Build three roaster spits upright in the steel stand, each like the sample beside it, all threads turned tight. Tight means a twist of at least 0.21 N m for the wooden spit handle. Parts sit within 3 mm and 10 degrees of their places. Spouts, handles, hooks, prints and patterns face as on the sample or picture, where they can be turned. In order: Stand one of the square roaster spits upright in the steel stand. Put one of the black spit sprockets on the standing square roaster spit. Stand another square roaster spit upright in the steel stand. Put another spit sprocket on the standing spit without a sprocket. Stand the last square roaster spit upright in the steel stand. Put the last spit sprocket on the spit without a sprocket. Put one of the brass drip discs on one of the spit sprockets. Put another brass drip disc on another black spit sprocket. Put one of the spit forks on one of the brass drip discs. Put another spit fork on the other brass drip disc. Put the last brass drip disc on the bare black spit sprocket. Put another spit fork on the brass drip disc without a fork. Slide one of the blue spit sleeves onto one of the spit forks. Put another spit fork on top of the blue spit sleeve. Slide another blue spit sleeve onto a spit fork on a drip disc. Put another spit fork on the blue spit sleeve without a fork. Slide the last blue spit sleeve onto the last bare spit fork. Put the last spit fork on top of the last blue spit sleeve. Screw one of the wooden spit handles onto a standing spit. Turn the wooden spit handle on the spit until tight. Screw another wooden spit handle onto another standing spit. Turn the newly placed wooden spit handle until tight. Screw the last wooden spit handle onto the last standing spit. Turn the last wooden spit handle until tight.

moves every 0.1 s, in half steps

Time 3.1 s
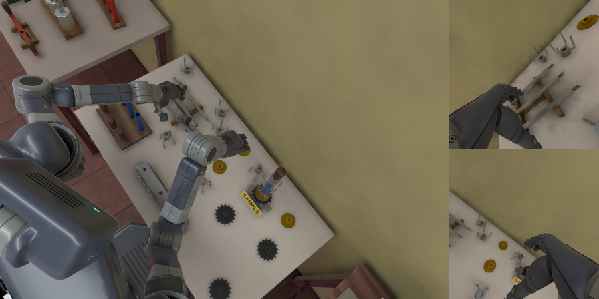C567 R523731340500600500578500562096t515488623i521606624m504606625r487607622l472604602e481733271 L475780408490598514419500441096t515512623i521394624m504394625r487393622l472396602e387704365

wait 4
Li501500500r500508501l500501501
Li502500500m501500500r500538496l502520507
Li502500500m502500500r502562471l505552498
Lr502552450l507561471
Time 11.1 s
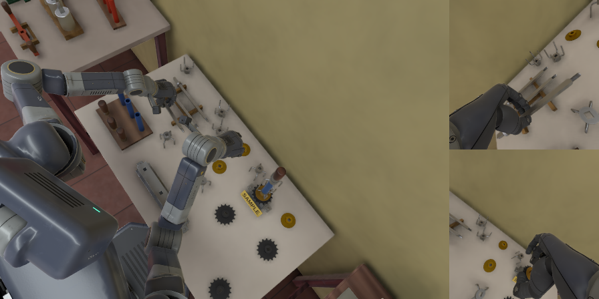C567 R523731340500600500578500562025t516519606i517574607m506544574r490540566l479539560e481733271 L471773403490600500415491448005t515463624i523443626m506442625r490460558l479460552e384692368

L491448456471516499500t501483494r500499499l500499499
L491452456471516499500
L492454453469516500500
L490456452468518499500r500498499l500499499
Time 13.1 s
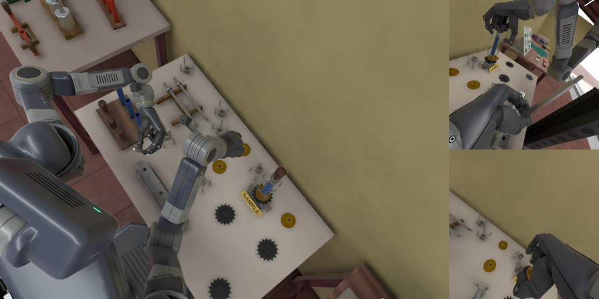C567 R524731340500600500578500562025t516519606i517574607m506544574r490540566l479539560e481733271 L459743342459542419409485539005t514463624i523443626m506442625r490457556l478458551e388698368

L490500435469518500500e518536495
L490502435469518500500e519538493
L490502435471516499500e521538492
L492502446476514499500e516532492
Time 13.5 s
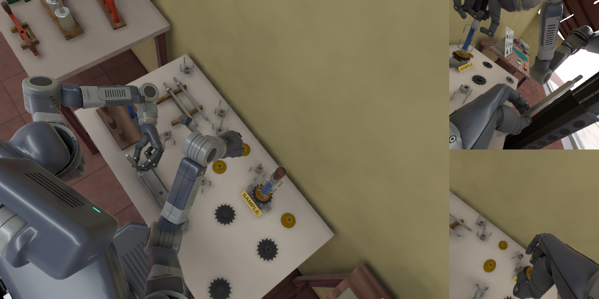C567 R524731340500600500578500562025t516519606i517574607m506544574r490540566l479539560e481733271 L457743328448523418415496553005t514463624i523443626m506442625r490457556l478458551e392706367

L494500461483510499500e515524493
L497500476488506500500e510514496
hold
L500498496
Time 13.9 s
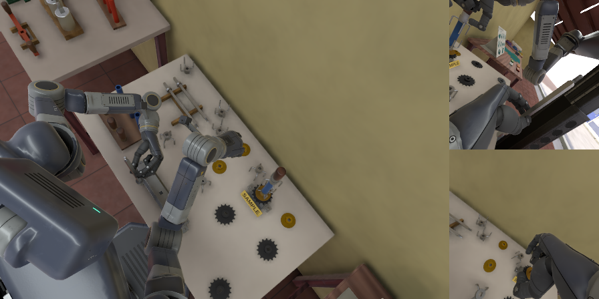C567 R523731340500600500578500562025t516519606i517574607m506544574r490540566l479539560e481733271 L456743325445517418417500556005t514463624i523443626m506442625r490457556l478458551e394710366

hold
hold
hold
hold
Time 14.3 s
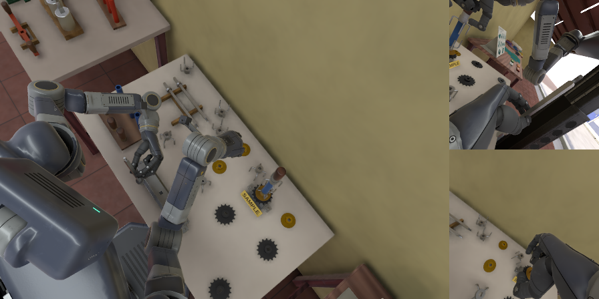C567 R523731340500600500578500562025t516519606i517574607m506544574r490540566l479539560e481733271 L456743325445517418417500556005t514463624i523443626m506442625r490457556l478458551e393710366

L500500496
hold
hold
hold
Lt504484494l501501503
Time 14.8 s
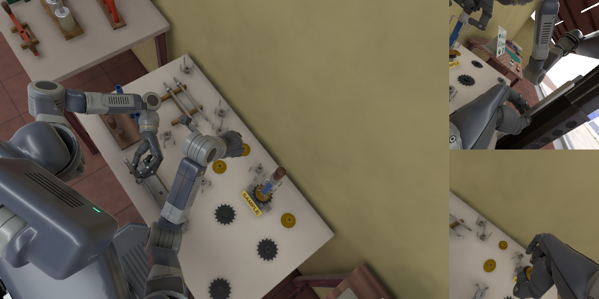C567 R523731340500600500578500562025t516519606i517574607m506544574r490540566l479539560e481733271 L456743324445517418417500556005t514463624i523443626m506442625r490457556l478458551e393710366

hold
hold
Ll501501502
hold
Ll501501501
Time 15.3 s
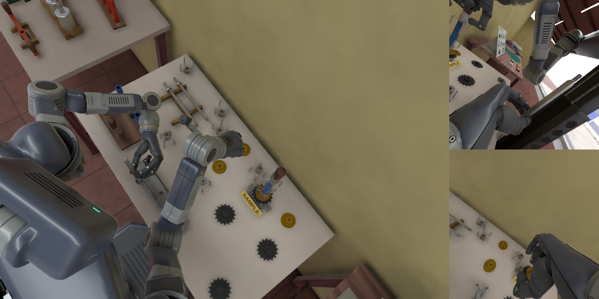C567 R523731340500600500578500562025t516519606i517574607m506544574r490540566l479539560e481733271 L456743324445517418417500556005t515463624i523443626m506442625r490457556l479460554e393710366

hold
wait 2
B500503496
B498512483
B497525466
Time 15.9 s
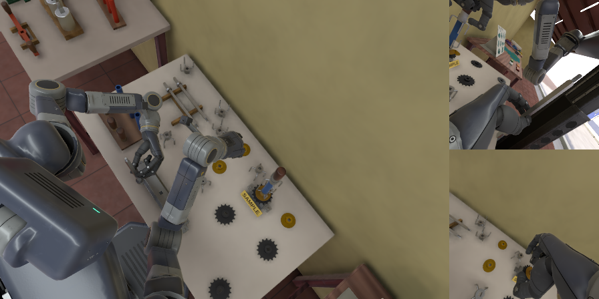C567 R524731339500600500580500561025t516519606i517574607m506544574r490540566l479539560e480733272 L457743325443517420418499558005t515463624i523443626m506442625r490457556l479460554e394710368

B496536451
B495543441
B495547437
B496546438
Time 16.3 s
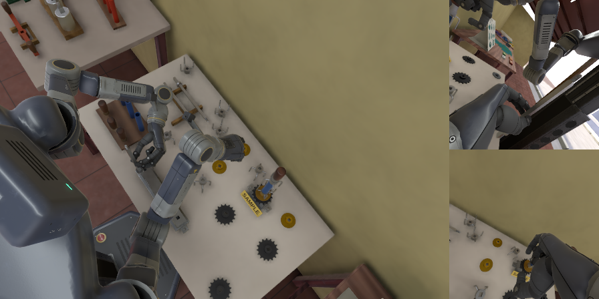C567 R525731338500600500589500546025t516519606i517574607m506544574r490540566l479539560e470733278 L455743335430517431429500571005t515463624i523443626m506442625r490457556l479460554e402710387

B496540444
B497531455
L502498491 B498521471
B499508488
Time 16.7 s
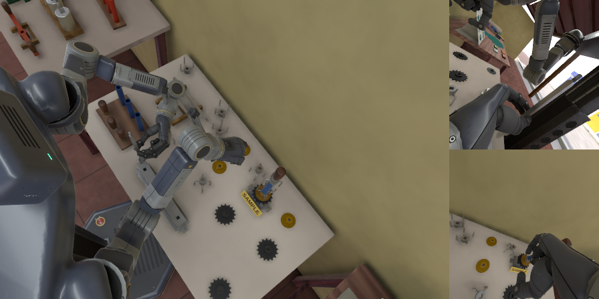C567 R526731336500600500594500533025t516519606i517574607m506544574r490540566l479539560e463733284 L457743343421517441440500580005t515463624i523443626m506442625r490457556l479460554e412710402

hold
hold
hold
hold
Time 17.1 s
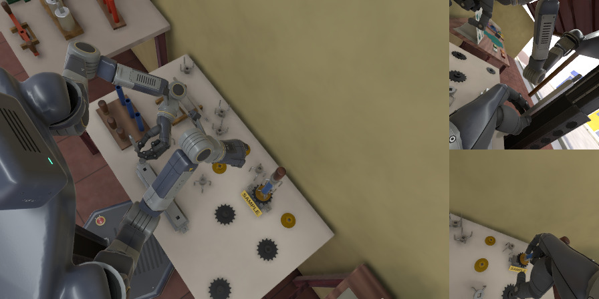C567 R526731334500600500594500533025t516519606i517574607m506544574r490540566l479539560e463733284 L458743342421517441440499580005t515463624i523443626m506442625r490457556l479460554e412710402

hold
hold
hold
hold
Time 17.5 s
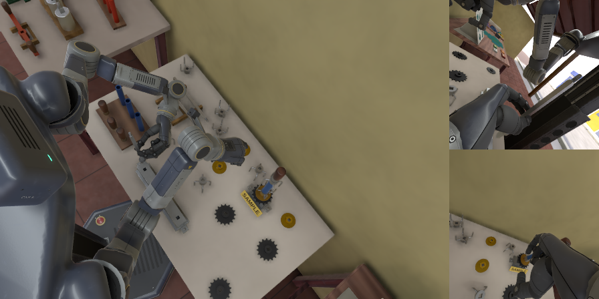C567 R526731336500600500594500533025t516519606i517574607m506544574r490540566l479539560e463733284 L457743343421517441440500580005t515463624i523443626m506442625r490457556l479460554e412710402

hold
L498512499
L497526500
L497538498
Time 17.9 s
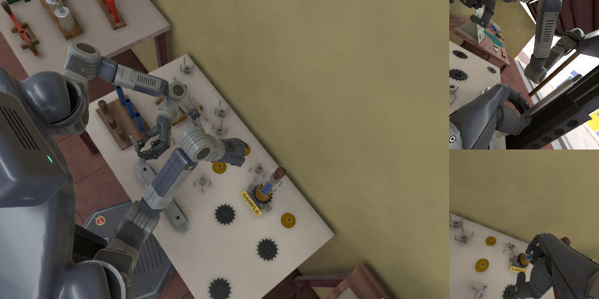C567 R526731335500600500594500533025t516519606i517574607m506544574r490540566l479539560e463733284 L457746343421517441440500580005t515463624i523443626m506442625r490457556l479460554e412711402

L497546498
L498540499501502498500
L498528499e512508497
L497514498e508502499
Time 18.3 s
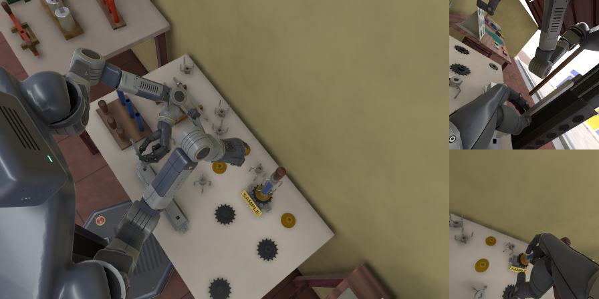C567 R526731335500600500594500533025t516519606i517574607m506544574r490540566l479539560e463733284 L457755343421517442441500581005t515463624i523443626m506442625r490457556l479460554e415715400

Le504500501
hold
L500498497
hold
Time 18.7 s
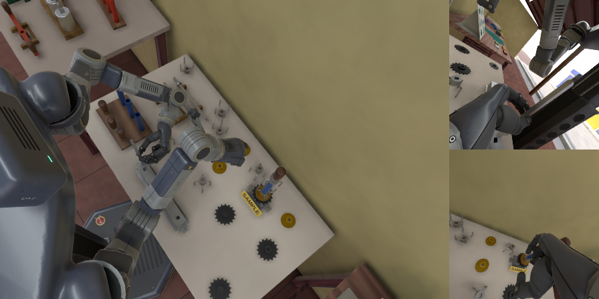C567 R526731335500600500594500533025t516519606i517574607m506544574r490540566l479539560e463733284 L457756343421518442441500581005t515463624i523443626m506442625r490457556l479460554e415715400

hold
L498502499498496503500
L497506500498492506500
L497510500498492506500
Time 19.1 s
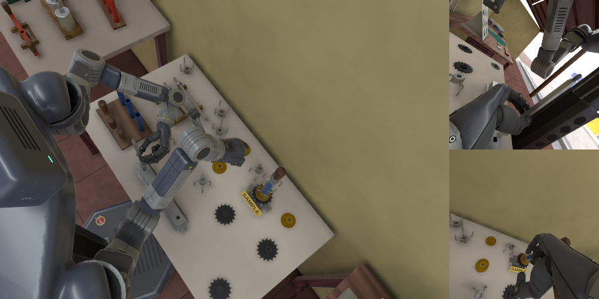C567 R526731335500600500594500533025t516519606i517574607m506544574r490540566l479539560e463733284 L457757343422515439438499578005t515463624i523443626m506442625r490457556l479460554e414716399

L498510499499494504500
L497510498
L498512496
L500514497
